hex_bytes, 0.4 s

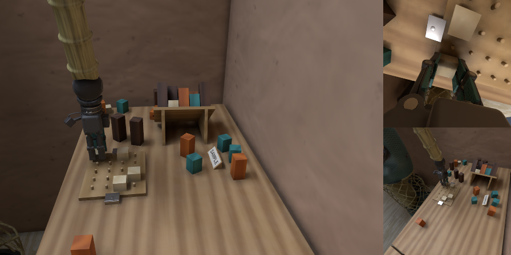R -300 546 851, 1 100 1, 16 1 -99, 37. Base. Camera 591, 1 47 88, 100 -3 0

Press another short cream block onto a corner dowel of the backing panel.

8087F47E68117FC7FF8D7800800800
